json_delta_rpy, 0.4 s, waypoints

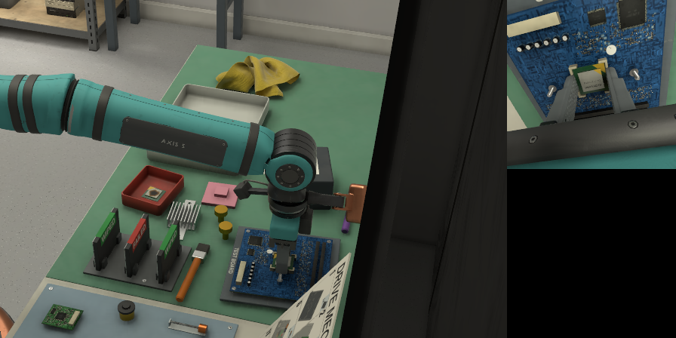R 846 173 29, 0 0 -100, -14 99 0, 37. Camera 1078 -896 1056, -21 77 -60, 96 29 3

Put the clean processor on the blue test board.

{"arm": {"position": {"x": 0.3, "y": -0.3, "z": -0.7}, "grip": 0.47}}
